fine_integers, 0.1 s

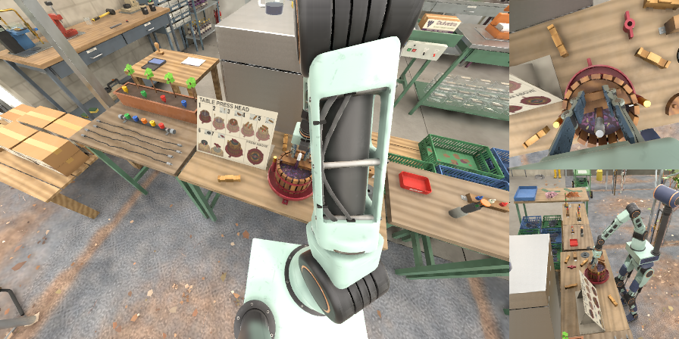R 494 12 955, 22 -5 -97, -21 -98 0, 40. Base. Camera -9 145 1540, 56 8 -82, 14 -99 0
49438,1208,95469,30799,-3328,3556,3993,0,0,0

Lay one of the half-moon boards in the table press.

49438,1208,94969,30806,-3323,3555,3064,-18,-10,-2
